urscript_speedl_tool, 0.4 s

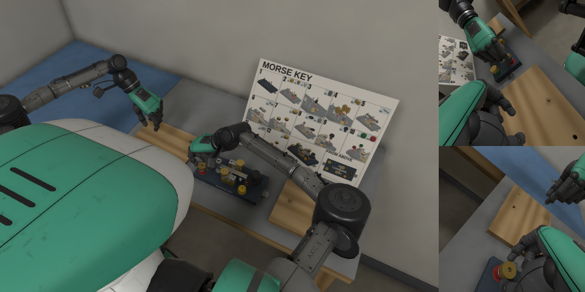R -50 798 590, 0 100 0, -87 0 50, 17, tips 14 25 124, 17 68 125, 7 45 70, -10 41 62, -22 41 56. L -224 756 721, 0 100 0, -87 0 50, 15, tips 15 -25 124, 15 -68 126, 6 -43 74, -10 -40 66, -21 -39 59. Base. Camera 849, 0 77 64, 100 -1 0

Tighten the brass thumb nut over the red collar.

speedl(in_tool([0.000, 0.000, 0.000, 0.00, 0.00, 0.00]), a=5) # right
rq_move(252) # right
set_thumb([-0.020, 0.030, -0.002]) # right
set_index([0.020, -0.026, -0.002]) # right
set_middle([0.000, 0.000, 0.000]) # right
set_ring([0.000, 0.000, 0.000]) # right
set_little([0.000, 0.000, 0.000]) # right
speedl(in_tool([0.000, 0.000, 0.000, 0.00, 0.00, 0.00]), a=5) # left
rq_move(215) # left
set_thumb([0.000, 0.000, 0.000]) # left
set_index([0.000, 0.000, 0.000]) # left
set_middle([0.000, 0.000, 0.000]) # left
set_ring([0.000, 0.000, 0.000]) # left
set_little([0.000, 0.000, 0.000]) # left
set_base([0.000, 0.000, 0.000])
